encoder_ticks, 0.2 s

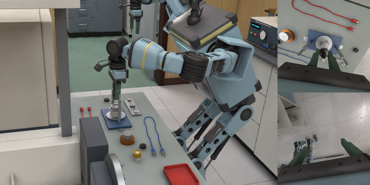R joints 60 115 -6 127 123 -96 31, 305 -421 215, 0 0 -100, 0 -100 0, 110. L joints 131 41 -92 84 -83 96 -137, 584 261 117, 1 0 -100, -1 -100 0, 28. Torso joints 359. Base. Camera 901 1500 716, -29 -86 -42, -95 30 4
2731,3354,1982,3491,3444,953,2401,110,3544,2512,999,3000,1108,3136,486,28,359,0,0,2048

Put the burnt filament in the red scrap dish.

2732,3354,1981,3491,3445,953,2401,110,3581,2514,1016,2981,1128,3184,517,19,359,0,0,2048
